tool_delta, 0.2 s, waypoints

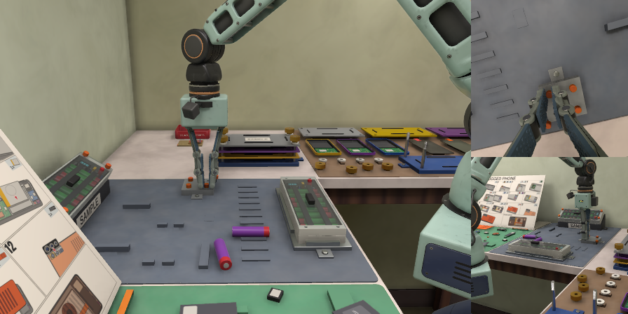R -64 289 765, 0 100 0, -100 0 -1, 10. Base. Camera 1146, 0 30 95, 100 0 0

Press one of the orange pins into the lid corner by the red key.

R500497486501500500490 B500500500
